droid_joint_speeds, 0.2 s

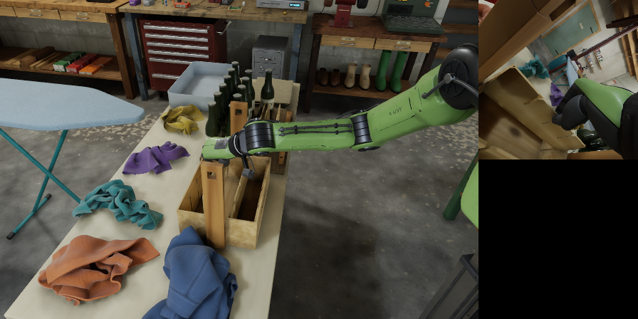R joints -1 43 104 -70 29, 477 -486 177, -1 -44 -90, 92 -36 16, 0, tips 15 40 124, 16 53 126, 7 45 63, -10 43 56. Torso joints 847. Base. Camera 516 248 773, -11 -78 -61, -99 14 1

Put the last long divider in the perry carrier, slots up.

[0.01, 0.02, 0.03, -0.04, 0.01, 1.00, 0.000, 0.000, 0.000, 0.000, 0.000, 0.000, 0.000, 0.000, 0.000, 0.000, 0.000, 0.000, -0.074, 0.000, 0.000, 0.00]
